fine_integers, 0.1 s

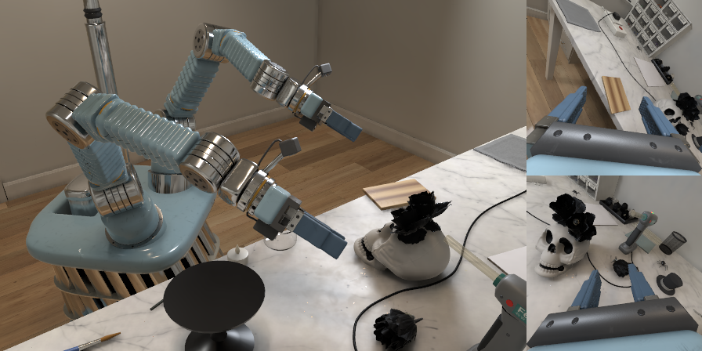R 618 -575 113, 87 -19 -45, 7 -87 49, 50. L 635 -161 110, 87 -20 -45, 2 -90 44, 94. Camera 634 -1157 547, -18 86 -48, 98 19 -3
61796,-57490,11315,23366,4373,13515,4983,63506,-16082,11003,23650,3491,13701,9400

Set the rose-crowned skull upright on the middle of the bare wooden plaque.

62443,-57108,11001,24191,2522,14289,4983,64773,-17799,10664,23802,1727,14987,9400
